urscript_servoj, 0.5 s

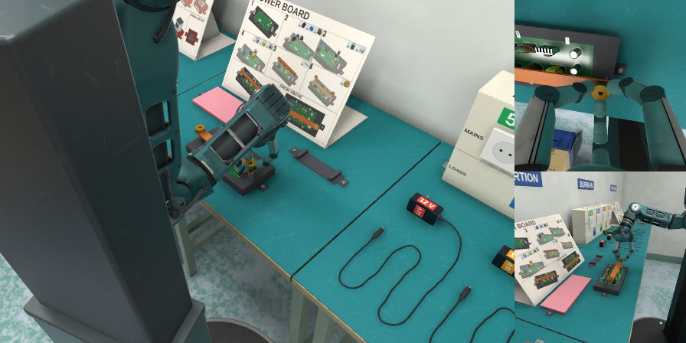R joints 19 -15 118 42 -81 120, 343 4 77, 6 11 -99, -72 -68 -11, 21, tips 0 -18 151, 17 10 151, -16 9 152. Torso joints 828. Base. Camera -294 -309 754, 64 30 -71, 41 -91 -2
servoj([0.3320, -0.2575, 2.0549, 0.7259, -1.4207, 2.0966])
rq_move(220)
set_thumb([0.000, -0.018, 0.151])
set_index([0.017, 0.010, 0.151])
set_middle([-0.016, 0.009, 0.152])
set_torso([0.828])
set_base([0.000, 0.000, 0.0000])

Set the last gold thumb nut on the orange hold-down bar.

servoj([0.3355, -0.2567, 2.0574, 0.7268, -1.4237, 2.0961])
rq_move(208)
set_thumb([0.000, -0.022, 0.152])
set_index([0.020, 0.012, 0.152])
set_middle([-0.020, 0.011, 0.152])
set_base([0.000, 0.000, 0.0005])
